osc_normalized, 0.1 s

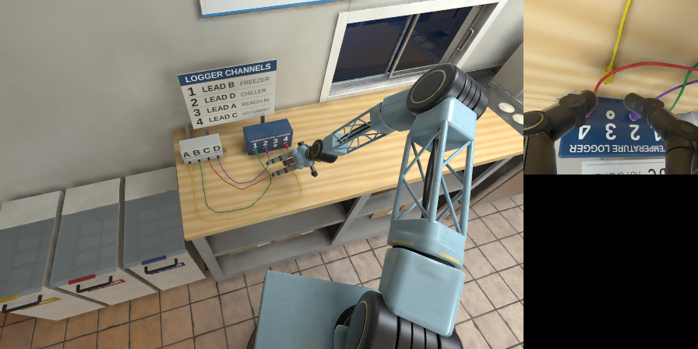R 809 206 66, 43 43 -79, -66 75 4, 31, tips 0 -28 175, 30 119 162, 0 26 178, -30 122 159. Camera 12 216 1041, 57 10 -82, 17 -99 0

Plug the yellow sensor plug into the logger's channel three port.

[-0.041, -0.027, -0.038, -0.001, 0.001, 0.007, 0.75, 0.000, 0.000, 0.000, 0.000, 0.000, 0.000, 0.000, 0.000, 0.000, 0.000, 0.000, 0.000]
